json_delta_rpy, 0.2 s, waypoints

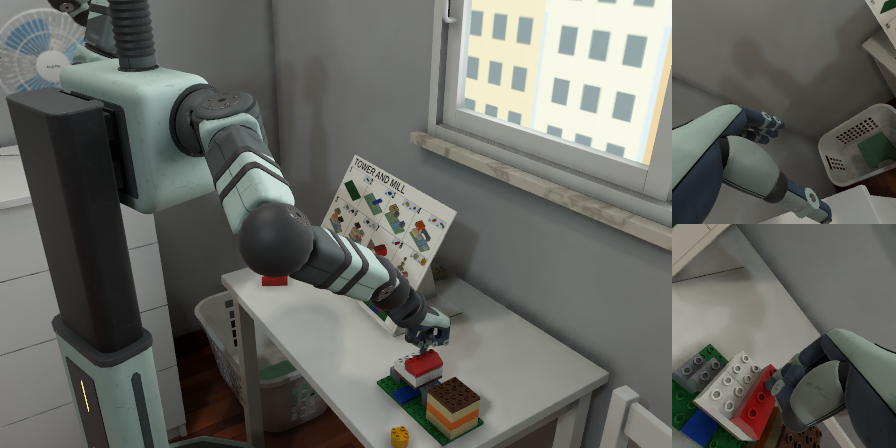R 261 -477 104, 3 0 -100, 96 -28 3, 0, tips 18 37 67, 15 35 103, 5 37 62, -8 34 56. L 275 389 466, 0 0 -100, -100 0 0, 81, tips 13 10 103, 18 -89 104, 3 -90 105, -11 -90 102. Base. Camera -512 -960 792, 67 61 -43, 67 -75 -1

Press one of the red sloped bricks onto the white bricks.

{"right": {"position": {"x": -6.1, "y": 1.6, "z": -12.2}, "rotation": {"roll": 0.3, "pitch": 1.2, "yaw": 0.2}, "thumb": {"thumb_x": 0.4, "thumb_y": 0.7, "thumb_z": 0.4}, "index": {"index_x": -1.0, "index_y": 6.0, "index_z": 2.0}, "middle": {"middle_x": 0.0, "middle_y": 0.0, "middle_z": -0.1}, "ring": {"ring_x": 0.0, "ring_y": 0.0, "ring_z": -0.1}}, "left": {"position": {"x": 0.6, "y": -1.3, "z": 0.8}, "rotation": {"roll": 0.1, "pitch": 0.0, "yaw": 0.0}}, "base": {"forward": 0.0, "left": 0.1, "turn_left": 0.0}}
